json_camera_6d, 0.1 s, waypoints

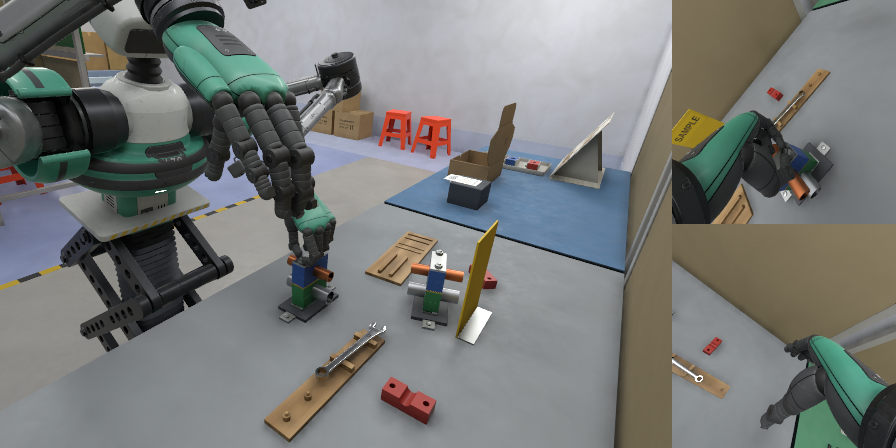R -75 -38 367, -6 91 41, 82 28 -51, 96, tips 15 -12 123, 21 106 124, 4 106 125, -13 107 122, -28 104 102. L -61 71 737, -5 90 42, -58 -37 73, 1, tips 18 -34 105, 18 -58 108, 7 -43 71, -10 -40 63, -21 -40 57. Base. Camera 483, 6 -91 -42
{"right": {"position": [-0.075, -0.038, 0.367], "rotation": [0.576, -0.308, 0.757, 0.815, 0.280, -0.507], "gripper": 0.096, "thumb": [0.015, -0.012, 0.123], "index": [0.021, 0.106, 0.124], "middle": [0.004, 0.106, 0.125], "ring": [-0.013, 0.107, 0.122], "little": [-0.028, 0.104, 0.102]}, "left": {"position": [-0.061, 0.071, 0.737], "rotation": [-0.813, 0.208, -0.544, -0.580, -0.372, 0.725], "gripper": 0.001, "thumb": [0.018, -0.034, 0.105], "index": [0.018, -0.058, 0.108], "middle": [0.007, -0.043, 0.071], "ring": [-0.010, -0.040, 0.063], "little": [-0.021, -0.040, 0.057]}, "base": [0.000, 0.000, 0.000]}

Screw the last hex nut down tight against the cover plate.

{"right": {"position": [-0.076, -0.038, 0.366], "rotation": [0.577, -0.311, 0.755, 0.815, 0.284, -0.506], "gripper": 0.096, "thumb": [0.015, -0.012, 0.123], "index": [0.021, 0.106, 0.124], "middle": [0.004, 0.106, 0.125], "ring": [-0.013, 0.107, 0.122], "little": [-0.028, 0.104, 0.102]}, "left": {"position": [-0.062, 0.072, 0.735], "rotation": [-0.997, -0.069, 0.024, 0.051, -0.412, 0.910], "gripper": 0.000, "thumb": [0.018, -0.041, 0.103], "index": [0.020, -0.050, 0.104], "middle": [0.007, -0.043, 0.066], "ring": [-0.010, -0.040, 0.059], "little": [-0.021, -0.041, 0.054]}, "base": [0.000, 0.000, 0.000]}
